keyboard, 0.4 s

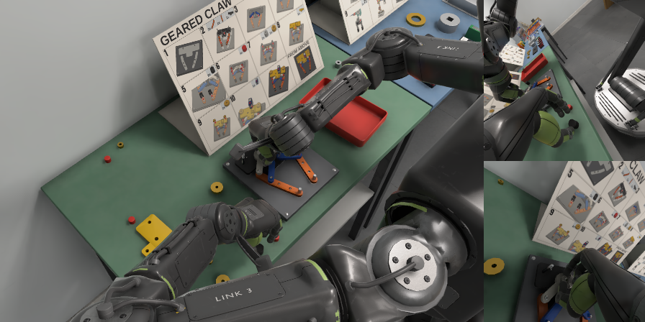R 47 882 630, 2 100 1, -36 0 93, 3, tips 18 33 106, 18 59 109, 7 45 63, -10 43 56, -22 42 51. L 40 870 406, 1 100 -1, -71 0 -71, 25, tips 15 -26 125, 23 -67 125, 6 -67 125, -10 -40 66, -21 -39 60. Base. Camera 915, 0 82 57, 100 0 0

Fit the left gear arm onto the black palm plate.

R> r3 x3
